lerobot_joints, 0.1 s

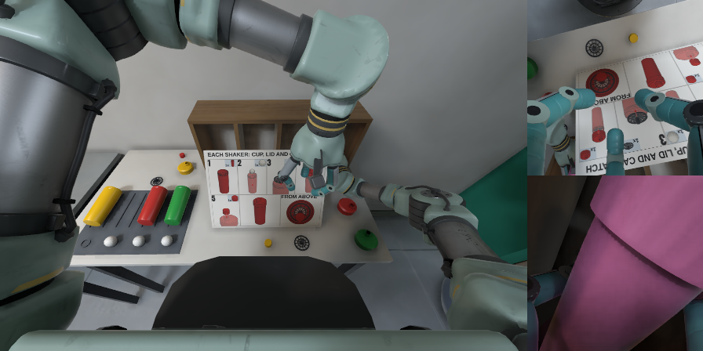R joints 61 35 -101 58 -45 -45 -109, 765 -315 894, 100 6 -7, 6 -100 -2, 44, tips 0 -35 146, 22 15 144, -23 16 145. L joints 125 -3 -102 101 148 -89 49, 358 -94 1137, 4 4 -100, -30 95 3, 44, tips 0 30 147, 26 -15 146, -26 -15 146. Torso joints 412. Base. Head 0 48. Camera 106 -2 1445, 67 0 -75, 0 -100 0
{"right_j1.pos": 61.1, "right_j2.pos": 35.3, "right_j3.pos": -101.0, "right_j4.pos": 58.0, "right_j5.pos": -45.1, "right_j6.pos": -45.2, "right_j7.pos": -109.2, "right_grip.pos": 31, "right_thumb_x.pos": 0.0, "right_thumb_y.pos": -35.1, "right_thumb_z.pos": 146.3, "right_index_x.pos": 22.0, "right_index_y.pos": 15.0, "right_index_z.pos": 144.2, "right_middle_x.pos": -23.0, "right_middle_y.pos": 15.9, "right_middle_z.pos": 144.6, "left_j1.pos": 125.4, "left_j2.pos": -2.8, "left_j3.pos": -101.8, "left_j4.pos": 100.9, "left_j5.pos": 148.0, "left_j6.pos": -89.4, "left_j7.pos": 48.8, "left_grip.pos": 31, "left_thumb_x.pos": 0.0, "left_thumb_y.pos": 29.6, "left_thumb_z.pos": 146.6, "left_index_x.pos": 25.8, "left_index_y.pos": -14.9, "left_index_z.pos": 146.5, "left_middle_x.pos": -26.0, "left_middle_y.pos": -14.7, "left_middle_z.pos": 146.1, "t1.pos": 412.0, "forward.pos": 0.0, "left.pos": 0.0, "turn_left.pos": 0.0, "pan.pos": 0.0, "tilt.pos": 48.0}

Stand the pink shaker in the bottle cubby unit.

{"right_j1.pos": 61.2, "right_j2.pos": 34.4, "right_j3.pos": -101.2, "right_j4.pos": 55.9, "right_j5.pos": -46.3, "right_j6.pos": -44.2, "right_j7.pos": -107.8, "right_grip.pos": 21, "right_thumb_x.pos": 0.0, "right_thumb_y.pos": -27.7, "right_thumb_z.pos": 144.7, "right_index_x.pos": 20.6, "right_index_y.pos": 11.9, "right_index_z.pos": 143.7, "right_middle_x.pos": -20.1, "right_middle_y.pos": 11.6, "right_middle_z.pos": 143.6, "left_j1.pos": 125.4, "left_j2.pos": -2.7, "left_j3.pos": -101.8, "left_j4.pos": 100.9, "left_j5.pos": 148.0, "left_j6.pos": -89.4, "left_j7.pos": 48.8, "left_grip.pos": 30, "left_thumb_x.pos": 0.0, "left_thumb_y.pos": 29.5, "left_thumb_z.pos": 146.1, "left_index_x.pos": 25.9, "left_index_y.pos": -15.1, "left_index_z.pos": 146.5, "left_middle_x.pos": -25.3, "left_middle_y.pos": -14.5, "left_middle_z.pos": 146.2, "t1.pos": 412.1, "forward.pos": -0.1, "left.pos": 0.1, "turn_left.pos": 0.0, "pan.pos": 0.1, "tilt.pos": 48.0}
